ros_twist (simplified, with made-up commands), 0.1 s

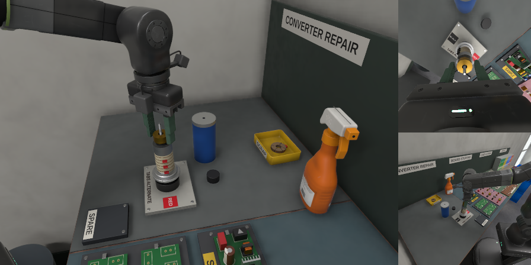R 516 -106 1100, 0 0 -100, 13 -99 0, 46. Base. Camera 212 -501 1434, 61 56 -56, 66 -75 -4

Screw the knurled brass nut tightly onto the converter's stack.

twist: {linear: {x: 0.000, y: 0.000, z: 0.000}, angular: {x: 0.00, y: 0.00, z: 0.00}}
gripper: {position: 0.050}
cmd_vel: {linear: {x: 0.000, y: 0.000}, angular: {z: 0.00}}
